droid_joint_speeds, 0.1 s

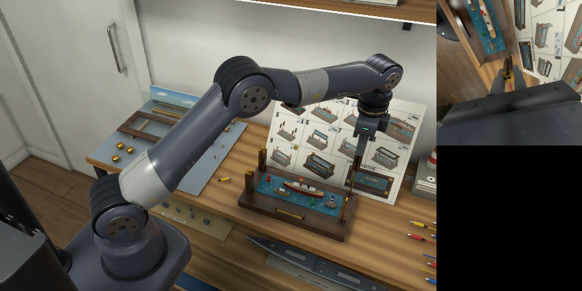R joints 42 58 36 0 86 -133, 527 -418 216, 0 0 -100, 100 1 0, 20. Torso joints 575. Base. Camera -265 -458 877, 65 39 -66, 47 -88 -6

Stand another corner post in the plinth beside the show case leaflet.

[0.01, 0.06, -0.02, 0.00, -0.04, -0.01, 1.00, 0.000, 0.000, 0.000, 0.00]
